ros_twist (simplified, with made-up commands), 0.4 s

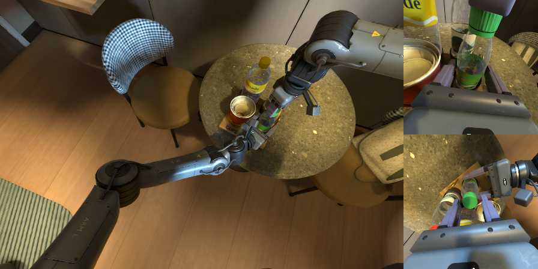R 476 -311 993, 0 1 -100, -41 91 1, 47. L 475 -310 879, 54 -78 -31, -82 -57 1, 69. Base. Camera 215 -10 1542, 36 -6 -93, -17 -99 0

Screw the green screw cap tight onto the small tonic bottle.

right_twist: {linear: {x: -0.079, y: -0.098, z: 0.147}, angular: {x: 0.00, y: 0.00, z: 0.00}}
right_gripper: {position: 0.047}
left_twist: {linear: {x: -0.105, y: 0.107, z: 0.031}, angular: {x: 0.00, y: 0.00, z: 0.00}}
left_gripper: {position: 0.069}
cmd_vel: {linear: {x: 0.000, y: 0.000}, angular: {z: 0.000}}
